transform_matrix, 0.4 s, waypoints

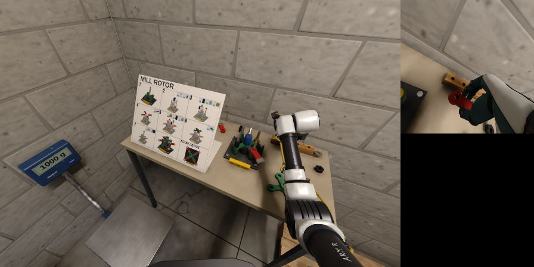R 598 -443 92, 0 0 -100, 78 -63 0, 23, tips 15 27 125, 24 64 125, 6 65 125, -10 41 58, -21 40 53. Base. Camera 90 -8 622, 74 -3 -67, -4 -100 0
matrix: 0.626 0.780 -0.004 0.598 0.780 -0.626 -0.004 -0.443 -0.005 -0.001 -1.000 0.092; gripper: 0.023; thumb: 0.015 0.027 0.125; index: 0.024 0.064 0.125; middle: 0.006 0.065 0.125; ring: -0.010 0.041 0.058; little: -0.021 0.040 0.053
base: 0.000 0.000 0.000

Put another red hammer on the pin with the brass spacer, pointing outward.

matrix: 0.218 0.976 -0.010 0.620 0.976 -0.218 -0.002 -0.397 -0.004 -0.010 -1.000 0.144; gripper: 0.008; thumb: 0.016 0.033 0.123; index: 0.023 0.061 0.124; middle: 0.006 0.062 0.125; ring: -0.010 0.042 0.058; little: -0.021 0.041 0.052
